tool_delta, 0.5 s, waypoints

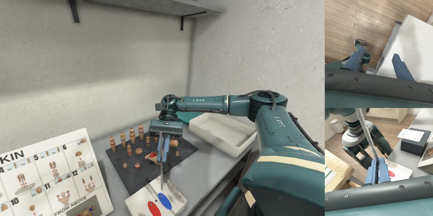R -2 312 294, -16 47 -87, -98 1 19, 5. L -490 353 -304, -1 100 1, -72 -1 69, 66. Base. Head -40 26. Camera 523, 0 44 90, 100 0 0

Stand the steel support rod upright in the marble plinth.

R487500508500500500495 L500500500 B500500500
